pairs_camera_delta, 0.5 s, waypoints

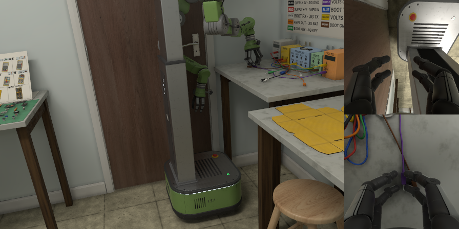R 529 -325 1958, 20 98 9, -93 21 -31, 12, tips 19 -15 146, 18 13 145, -18 13 145, -18 -12 145. L 169 -38 2077, -14 94 30, 19 33 -93, 50, tips 18 33 146, 18 -33 146, -18 -33 146, -18 33 146. Base. Camera 1305, -10 -93 -35

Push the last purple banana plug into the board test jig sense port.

R: position x=+13 y=+10 z=-18 rotation rx=+11.8 ry=-2.7 rz=+3.7 grip=+7 thumb thumb_x=+0 thumb_y=-2 thumb_z=+1 index index_x=+0 index_y=+5 index_z=+2 middle middle_x=+0 middle_y=+5 middle_z=+1 ring ring_x=+0 ring_y=-5 ring_z=+1 | L: position x=+0 y=+0 z=+1 rotation rx=-0.1 ry=+0.0 rz=+0.0 grip=+1 thumb thumb_x=+0 thumb_y=+0 thumb_z=+0 index index_x=+0 index_y=+0 index_z=+1 middle middle_x=+0 middle_y=+0 middle_z=+1 ring ring_x=+0 ring_y=+0 ring_z=+1 | base forward=+0 left=+0 turn_left=+0.0
